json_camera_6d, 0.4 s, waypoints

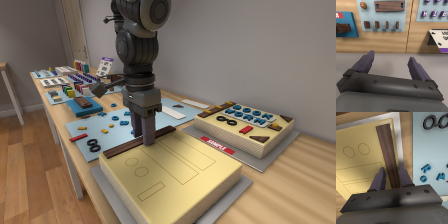R -61 59 431, 1 92 39, -64 -29 71, 38. L -307 -453 1138, 1 92 39, -50 -33 80, 94. Base. Camera 287, -1 -92 -39
{"right": {"position": [-0.061, 0.059, 0.431], "rotation": [-0.766, 0.255, -0.590, -0.643, -0.292, 0.708], "gripper": 0.038}, "left": {"position": [-0.307, -0.453, 1.138], "rotation": [-0.868, 0.199, -0.455, -0.496, -0.332, 0.802], "gripper": 0.094}, "base": [0.000, 0.000, 0.000]}

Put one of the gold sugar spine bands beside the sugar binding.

{"right": {"position": [-0.084, 0.036, 0.443], "rotation": [-0.749, 0.263, -0.608, -0.662, -0.285, 0.693], "gripper": 0.041}, "left": {"position": [-0.307, -0.453, 1.138], "rotation": [-0.868, 0.199, -0.455, -0.496, -0.332, 0.802], "gripper": 0.094}, "base": [0.000, 0.000, 0.000]}
